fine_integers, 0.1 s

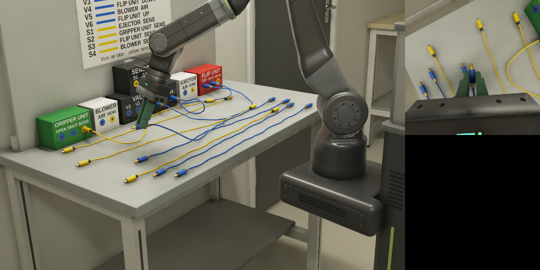R 449 373 100, 10 39 -91, 97 -25 0, 12. Base. Camera -733 1213 589, 70 -63 -35, -68 -73 -4
44941,37269,10040,-22536,-17412,-4782,1212,0,0,0

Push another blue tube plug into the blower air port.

47617,36292,10260,-24100,-15614,-5097,48,6,0,-1
